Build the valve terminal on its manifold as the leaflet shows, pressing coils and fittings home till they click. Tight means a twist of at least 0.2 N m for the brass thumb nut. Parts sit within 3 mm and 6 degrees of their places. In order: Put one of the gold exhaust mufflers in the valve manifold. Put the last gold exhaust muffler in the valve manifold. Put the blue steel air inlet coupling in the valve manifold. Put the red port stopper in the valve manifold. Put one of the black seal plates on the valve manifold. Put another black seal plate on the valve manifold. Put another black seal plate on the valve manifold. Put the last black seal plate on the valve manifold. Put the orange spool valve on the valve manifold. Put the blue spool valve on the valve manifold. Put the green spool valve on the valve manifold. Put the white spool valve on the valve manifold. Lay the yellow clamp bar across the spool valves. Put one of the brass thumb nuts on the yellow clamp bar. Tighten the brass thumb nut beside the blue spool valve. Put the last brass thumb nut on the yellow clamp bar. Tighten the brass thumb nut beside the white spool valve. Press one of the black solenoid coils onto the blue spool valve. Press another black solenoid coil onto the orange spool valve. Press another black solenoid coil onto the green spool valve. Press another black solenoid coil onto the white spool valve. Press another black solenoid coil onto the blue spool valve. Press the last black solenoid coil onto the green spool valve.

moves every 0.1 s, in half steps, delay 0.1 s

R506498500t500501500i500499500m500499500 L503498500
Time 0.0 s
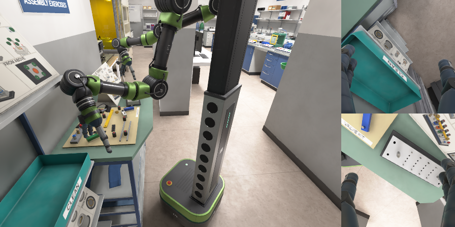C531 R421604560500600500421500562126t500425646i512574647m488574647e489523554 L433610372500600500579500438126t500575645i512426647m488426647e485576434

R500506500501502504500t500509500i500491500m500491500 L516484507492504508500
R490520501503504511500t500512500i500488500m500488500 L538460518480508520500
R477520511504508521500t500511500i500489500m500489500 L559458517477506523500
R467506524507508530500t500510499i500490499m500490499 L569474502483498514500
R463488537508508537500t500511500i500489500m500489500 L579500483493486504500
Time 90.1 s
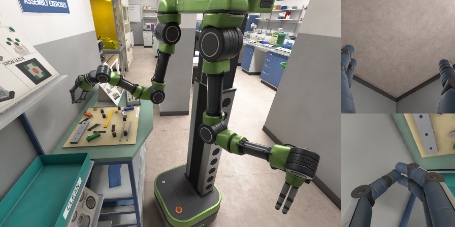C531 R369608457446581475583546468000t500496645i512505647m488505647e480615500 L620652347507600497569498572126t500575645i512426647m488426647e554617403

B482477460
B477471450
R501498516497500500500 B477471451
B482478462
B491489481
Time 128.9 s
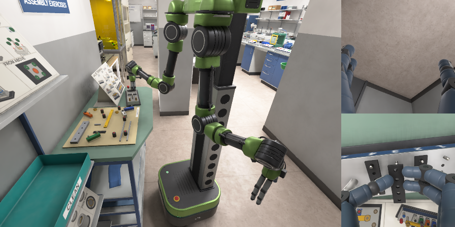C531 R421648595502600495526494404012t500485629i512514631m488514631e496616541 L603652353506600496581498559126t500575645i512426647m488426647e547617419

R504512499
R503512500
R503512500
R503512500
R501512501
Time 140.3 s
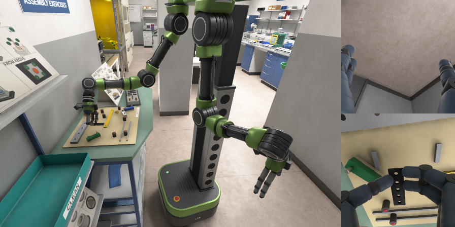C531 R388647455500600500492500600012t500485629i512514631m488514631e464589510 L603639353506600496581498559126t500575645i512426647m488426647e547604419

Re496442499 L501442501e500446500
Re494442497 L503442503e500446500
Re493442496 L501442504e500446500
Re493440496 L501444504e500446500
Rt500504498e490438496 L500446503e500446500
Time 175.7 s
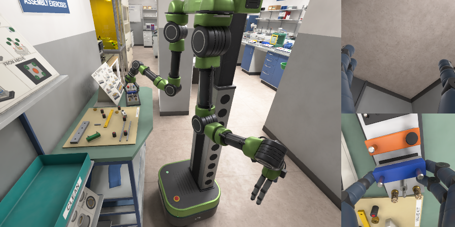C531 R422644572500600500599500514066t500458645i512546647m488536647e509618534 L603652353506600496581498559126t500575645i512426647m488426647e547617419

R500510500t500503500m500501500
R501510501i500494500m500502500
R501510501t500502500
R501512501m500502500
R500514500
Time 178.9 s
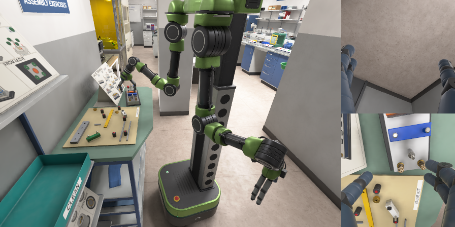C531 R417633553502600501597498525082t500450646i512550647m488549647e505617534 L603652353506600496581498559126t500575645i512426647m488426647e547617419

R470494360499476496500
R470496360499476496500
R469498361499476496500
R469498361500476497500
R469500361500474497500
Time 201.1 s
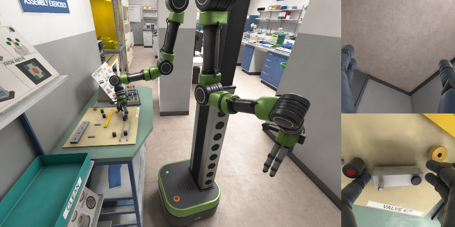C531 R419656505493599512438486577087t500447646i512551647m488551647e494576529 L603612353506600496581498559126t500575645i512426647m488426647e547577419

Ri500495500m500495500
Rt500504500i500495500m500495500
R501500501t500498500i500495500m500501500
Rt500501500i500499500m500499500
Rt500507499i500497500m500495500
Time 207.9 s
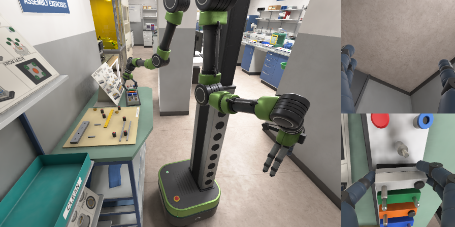C531 R413647605513599503591487539066t500458646i512536647m488547647e485571555 L603612353506600496581498559126t500575645i512426647m488426647e547577419

R503486500i500503500
hold
Rt500506499i500500499m500489499
Rt500508499i500498500m500488499
R500498500t500509499i500497500m500487499
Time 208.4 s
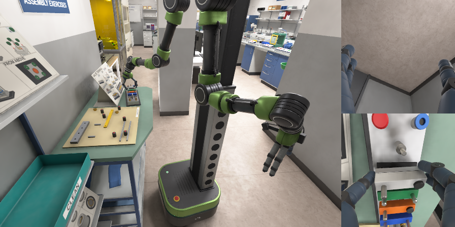C531 R413645605513599503591487539067t500457646i512538646m488546646e486571555 L603612353506600496581498559126t500575645i512426647m488426647e547577419

Rm500489499
R500500503494502497500t500507500i500499500m500490500
R499500510484508493500t500505500i500502500m500492500
R499502513482510493500t500504500i500503500
R500504511i500503500m500493500
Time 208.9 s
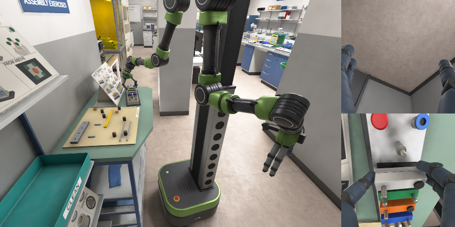C531 R412646606516599497592486537067t500457646i512537646m488547646e482570558 L603612353506600496581498559126t500575645i512426647m488426647e547577419

R503508506493504499500m500492500
R501508501t500507499i500499500m500489499
R501508499t500508499i500498500m500488499
R501510499i500497500
R504510499i500498500m500490500
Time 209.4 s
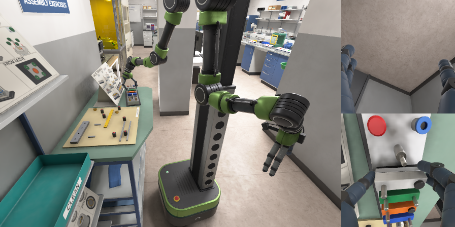C531 R412647606517598493593487536066t500458645i512537646m488547646e481568560 L603612353506600496581498559126t500575645i512426647m488426647e547577419

R504510499t500505500i500501500m500491500
Rt500504500
Rt500503500i500503500m500492500
Rt500503500m500493500
hold
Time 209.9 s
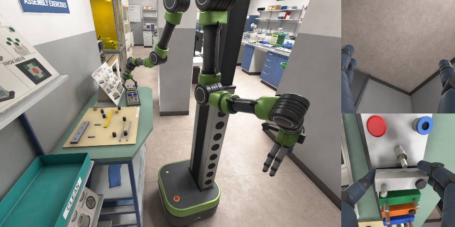C531 R412648606516598493593487536068t500458645i512538646m488547646e481568560 L603612353506600496581498559126t500575645i512426647m488426647e547577419

Rt500505500i500499500m500490500
R501498499t500506500m500488500
R501494499501498499500i500498500
R503494497504496499500m500490500
R503494494508492500500
R503496492513490501500m500491500
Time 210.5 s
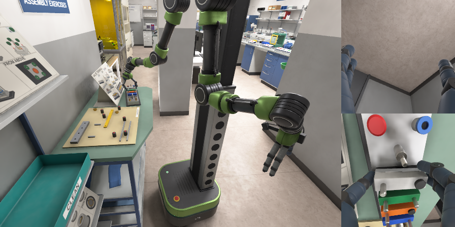C531 R412648606517598495592486537067t500457646i512537646m488546646e481569559 L603612353506600496581498559126t500575645i512426647m488426647e547577419

R503496492513490501500
Rt500506500i500501500
Rt500505500m500491500
hold
R500498500
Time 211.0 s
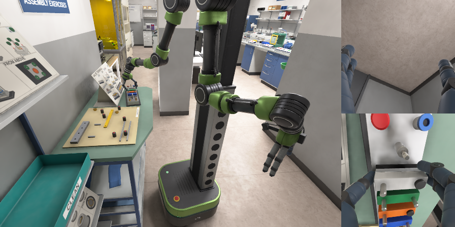C531 R413648605516599502590484540068t500457646i512538646m488546647e483570557 L603612353506600496581498559126t500575645i512426647m488426647e547577419

Rt500507499i500499500m500489499
Rt500508499
R501498499500500503500
R501498499499500504500m500491500
R503502500t500506500
R503506500497500503500t500505500i500501500m500492500
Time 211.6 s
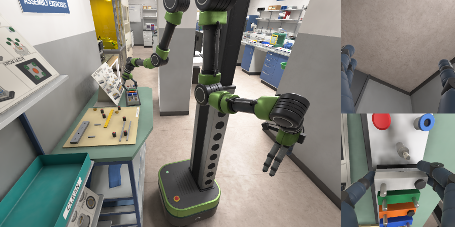C531 R412648605515599501590486540067t500458645i512537646m488547646e483570556 L603612353506600496581498559126t500575645i512426647m488426647e547577419

R503508500t500504500
Ri500502500
Ri500501500
Rt500505500m500491500
Rt500506500i500499500m500490500
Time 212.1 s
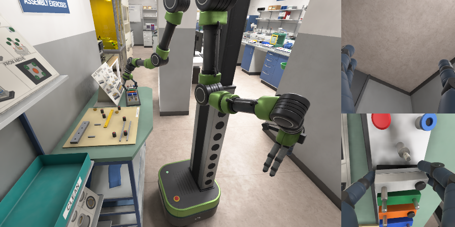C531 R412648605514599500591487541068t500458646i512538646m488547646e483570557 L603612353506600496581498559126t500575645i512426647m488426647e547577419

hold
hold
R503506500
R503512500
hold
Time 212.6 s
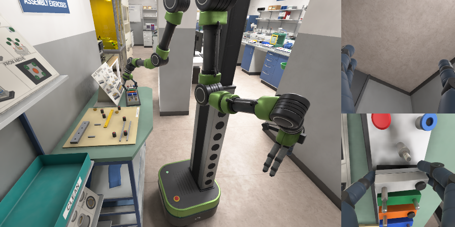C531 R412649605514599500591487540067t500458646i512538646m488547647e483570557 L603612353506600496581498559126t500575645i512426647m488426647e547577419

hold
hold
hold
R501502501494500497500t500505500m500491500
R500504503487500496500
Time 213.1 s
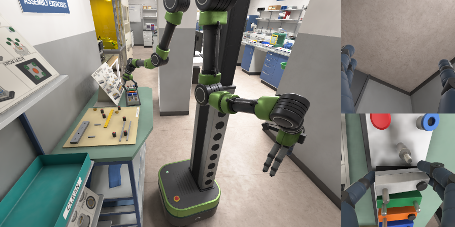C531 R412650605514599500590487541067t500458646i512538646m488547647e483570557 L603612353506600496581498559126t500575645i512426647m488426647e547577419

R500504503483500494500
R500504503480500494500
R501502501
hold
Rt500504500i500501500
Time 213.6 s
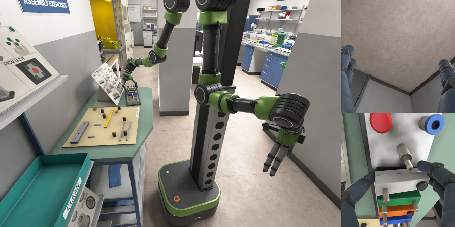C531 R412650605517598489590489542067t500458646i512538646m488547647e479567563 L603612353506600496581498559126t500575645i512426647m488426647e547577419

hold
hold
Rt500502500m500495500
Rt500501500i500499500m500500501
Rt500498500i500501500m500502500
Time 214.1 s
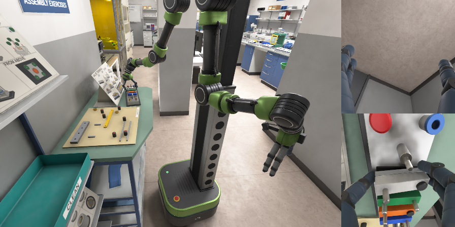C531 R412650605517598489590489542068t500458646i512538646m488548647e479567563 L603612353506600496581498559126t500575645i512426647m488426647e547577419

Rt500497500i500503500m500502500
R503502500t500495500i500505500m500503500
Rt500491500i500511500m500506500
Rt500491500m500504500
Rt500492500m500500499
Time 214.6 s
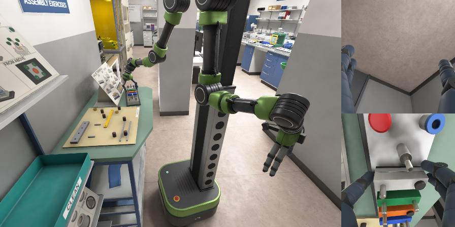C531 R412650605517598489590489542083t500450646i512547647m488554647e479567563 L603612353506600496581498559126t500575645i512426647m488426647e547577419

Rt500496500m500496500
Rt500501500m500496500
hold
R501496499
R501494499
hold
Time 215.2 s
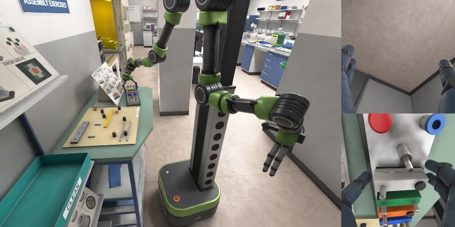C531 R412650605517598489590489542084t500449646i512549646m488550647e479567563 L603612353506600496581498559126t500575645i512426647m488426647e547577419

hold
hold
R503488500
R503474500
R503454500
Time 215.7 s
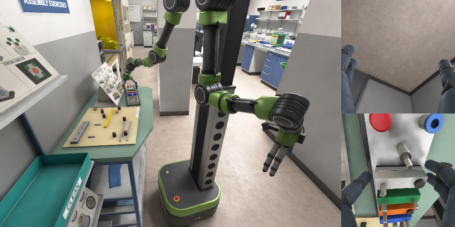C531 R412648605517598489590489542084t500449646i512549646m488550647e479567562 L603612353506600496581498559126t500575645i512426647m488426647e547577419

R503438500
R501422501
R500414500
R501434499
hold
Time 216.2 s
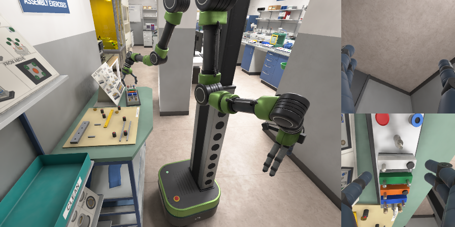C531 R412634605517598489590489542084t500449646i512549646m488550647e481569560 L603612353506600496581498559126t500575645i512426647m488426647e547577419

hold
hold
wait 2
Rt500499500i500501500m500501500
Rt500493501i500507501m500507501
Rt500484501i500515501m500516501
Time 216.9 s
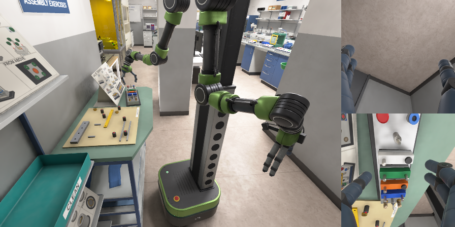C531 R412632605517598489590489542087t500447646i512551647m488552647e481569560 L603612353506600496581498559126t500575645i512426647m488426647e547577419

Rt500482501i500517501m500521500
Rt500484499i500518499m500517499
Rt500490499
Rt500495499
hold
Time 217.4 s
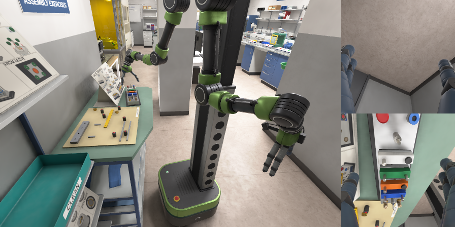C531 R412632605517598489590489542126t500425646i512574646m488574647e481569560 L603612353506600496581498559126t500575645i512426647m488426647e547577419

hold
R500492492500484500500t500508500i500491500m500492500
R499486482500466500500t500512500i500487500m500488500
R496484467500448503500t500511500i500488500
R496486459500436503500t500510499i500489499m500490499
R496488450500428503500t500510500i500488500m500490500
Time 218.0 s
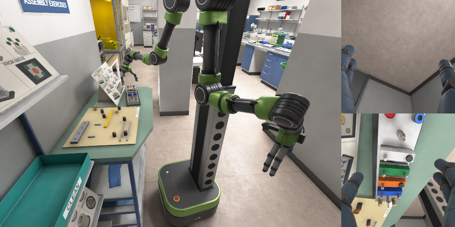C531 R412630602519598493580489559108t500437646i512561647m488562647e480568559 L603612353506600496581498559126t500575645i512426647m488426647e547577419

R494490446500422503500t500511500i500488500m500489500
R493492445499420501500t500511500i500487499m500488500
R494494443500420503500t500511498i500488494m500489498
R493494445504422507500t500511494i500487489m500489494
R497494446510424513500t500512489i500487486m500488488
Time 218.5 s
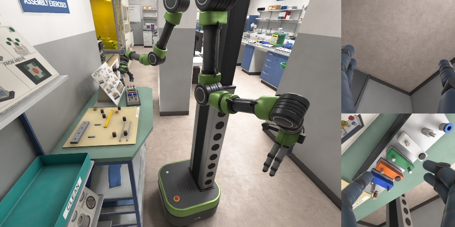C531 R410629591517598504536490593073t500453645i512541643m488545646e478569555 L603612353506600496581498559126t500575645i512426647m488426647e547577419

R499496448516426521500t500513486i500489490m500487486
R500496449520428528500t500511489i500490494m500489489
R500496449523428528500t500511494i500491498m500490495
R499496448524428527500t500510497i500494499m500491498
R499498448523426523500t500506499i500496500m500495500
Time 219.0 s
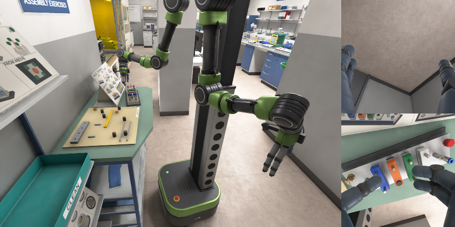C531 R409628580494598521486478597037t500472630i512525631m488527631e487574545 L603612353506600496581498559126t500575645i512426647m488426647e547577419

R497500446524424518500t500501500i500499500m500499500
R497500446523424514500t500503499i500497499m500498499
R497500446523424511500t500502500i500499500m500498500
R494500446523422506500t500503499i500498499m500497499
R496500445523422503500t500505498i500496499m500495499
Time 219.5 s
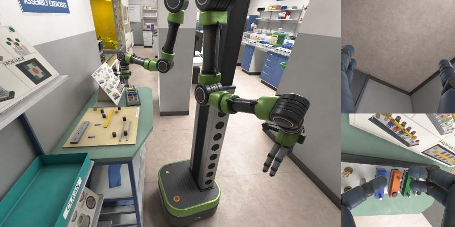C531 R407628569468591526442459570027t500477629i512521630m488522630e496576538 L603612353506600496581498559126t500575645i512426647m488426647e547577419

R496500445523422500500t500500501i500500501m500499500
R494500446523422497500i500501501m500501501
R494500446523422494500m500502501
R494502446521422493500t500499500
R494502446520422489500
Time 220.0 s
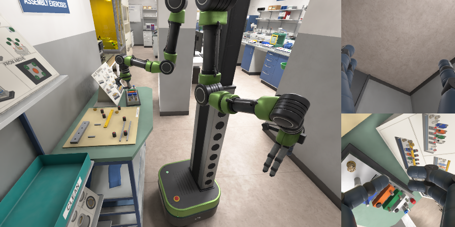C531 R405628557456588519414453520026t500478630i512521631m488521631e500577535 L603612353506600496581498559126t500575645i512426647m488426647e547577419

R493500448520422486500
R492500449520422483500
R492502449518422482500
R492502449517424477500
R492502449517424475500
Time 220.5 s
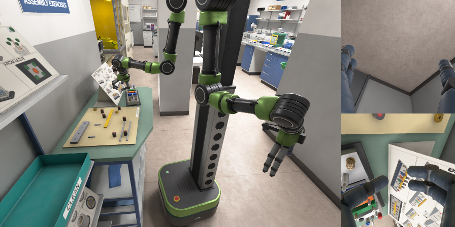C531 R404629546458591507414463464026t500478629i512521631m488521631e497576533 L603612353506600496581498559126t500575645i512426647m488426647e547577419

R490502450516426473500
R492502452514426469500
R492502452513428465500
R490502453511430463500
R490504453510428467500
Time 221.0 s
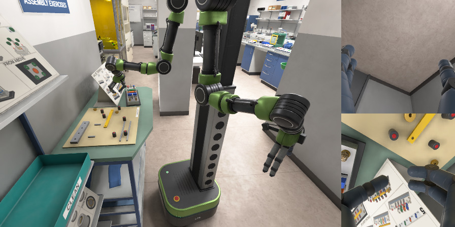C531 R402629535478598499441486420026t500478629i512521631m488521631e488575530 L603612353506600496581498559126t500575645i512426647m488426647e547577419

R492504452507426473500
R493506450506422483500
R494504449503420492500
R496508448501420496500
R496508448501420499500
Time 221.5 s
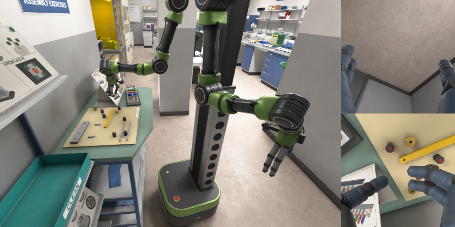C531 R400631524495600497491497400026t500478629i512521631m488521631e486574527 L603612353506600496581498559126t500575645i512426647m488426647e547577419

R493510448501420499500
R492510449501418499500
R493512448500418500500
R493514448501418501500
R493514448501418501500
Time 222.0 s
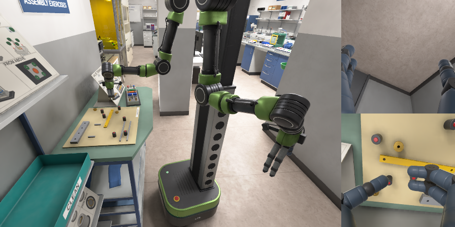C531 R398633513499600496548497412026t500478629i512521631m488521631e490575526 L603612353506600496581498559126t500575645i512426647m488426647e547577419

R493516450501418501500
R494520452501420501500
R494524455501420501500
R494528455501420501500
R494530458501420501500
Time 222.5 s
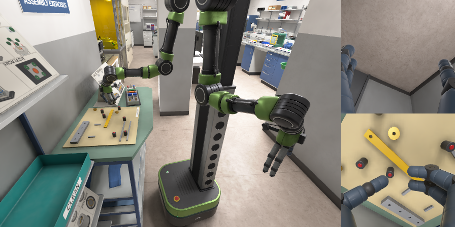C531 R397638502501600498589499455026t500478629i512521631m488521631e493575526 L603612353506600496581498559126t500575645i512426647m488426647e547577419

R496536465501422501500
R496538473501426501500
R499538484500434503500
R499532490500444503500
R500522497500462503500
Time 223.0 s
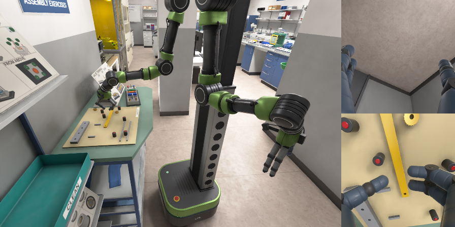C531 R396645495501600500600499507026t500478629i512521631m488521631e493575526 L603612353506600496581498559126t500575645i512426647m488426647e547577419

hold
hold
R503500503
hold
hold
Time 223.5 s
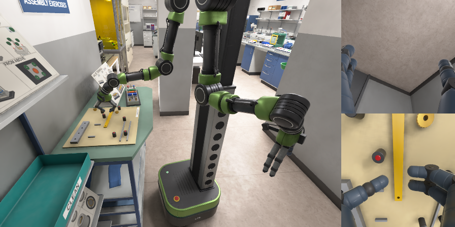C531 R396648495500600500598500519026t500478629i512521631m488521631e493576527 L603612353506600496581498559126t500575645i512426647m488426647e547577419

hold
hold
R503500503
hold
hold
R503498503
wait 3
R501530501
R501558501
R501570501
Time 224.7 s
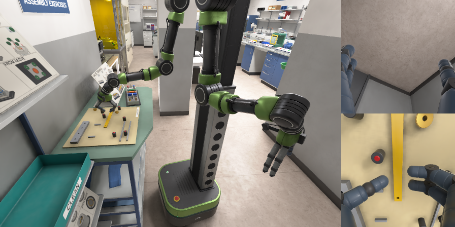C531 R396650495500600500598500519026t500478629i512521631m488521631e492575526 L603612353506600496581498559126t500575645i512426647m488426647e547577419

R500562500
R501548501
R501536501
R501524501
R501516501
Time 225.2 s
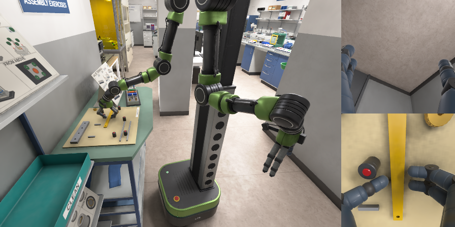C531 R396662495500600500598500519026t500478629i512521631m488521631e489575525 L603612353506600496581498559126t500575645i512426647m488426647e547577419

hold
R503506503499500499500t500499501
hold
Rt500498502
hold
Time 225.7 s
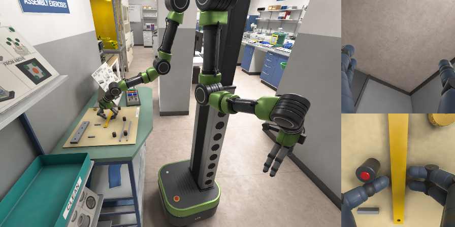C531 R395662495500600500598500519025t500479628i512521631m488521631e488574525 L603613353506600496581498559126t500575645i512426647m488426647e547577419

Rt500497502
Rt500503501i500495500m500495500
hold
Rt500504501i500495500m500495500
Rt500504501i500501500m500495500
Rt500499501m500495500
